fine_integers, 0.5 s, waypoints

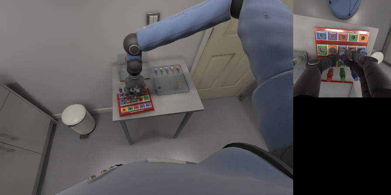R 615 -6 952, 1 7 -100, -7 100 7, 9, tips 0 -16 177, 15 16 179, -15 15 178. Base. Head -8 57. Camera 127 -14 1675, 53 -7 -84, -14 -99 0
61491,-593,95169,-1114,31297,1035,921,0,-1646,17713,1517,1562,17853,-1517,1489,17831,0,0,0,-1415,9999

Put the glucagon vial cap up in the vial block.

61402,-605,93997,-1119,31315,902,0,0,-1224,17561,1517,1239,17735,-1517,1149,17744,3,-11,-6,-1416,9970
